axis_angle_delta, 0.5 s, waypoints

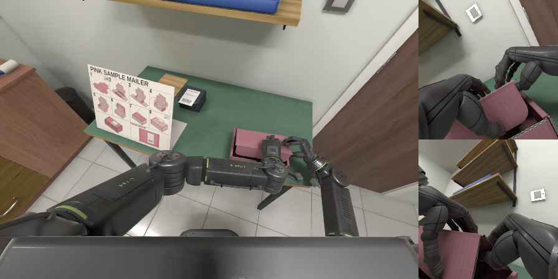R 460 -292 900, 50 77 -40, 63 0 78, 4, tips 11 23 104, 15 38 104, 4 41 103, -11 42 102, -24 41 92. L 439 -255 884, 38 -28 -88, -90 12 -42, 60, tips 13 -3 104, 18 -75 106, 3 -77 105, -10 -77 102, -23 -73 91. Base. Head 0 56. Camera 122 -3 1439, 56 0 -83, 0 -100 0

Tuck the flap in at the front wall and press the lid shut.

right position: 0.0 0.1 0.0; rotation: 0.53 0.84 -0.14 0.4; gripper: 2.2; thumb: 0.2 -0.5 0.0; index: -0.1 1.6 0.2; middle: 0.0 1.4 0.2; ring: 0.0 0.9 0.0; little: 0.0 1.4 0.0
left position: 0.1 0.1 -0.3; rotation: -0.02 0.99 0.11 0.5; gripper: 4.7; thumb: -0.2 -0.4 0.0; index: 0.0 0.1 0.0; middle: 0.0 0.4 0.0; ring: -0.1 0.2 0.1; little: 0.0 0.1 0.0
base: 0.0 0.0 0.0
